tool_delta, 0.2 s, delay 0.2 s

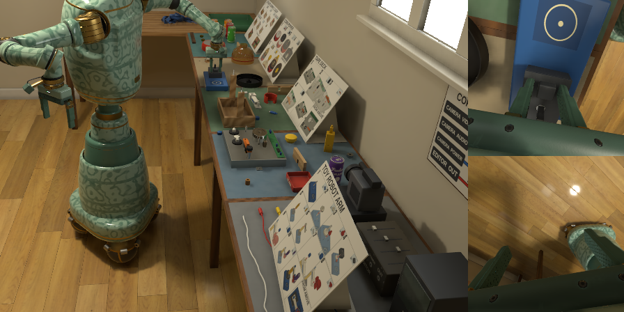R -547 734 1475, 1 100 0, -85 0 53, 110. L -48 906 2522, 0 100 0, -99 0 -12, 36. Base. Camera 982, 3 50 87, 100 -6 0

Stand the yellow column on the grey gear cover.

R500500500 L505489464501501487505 B500500500
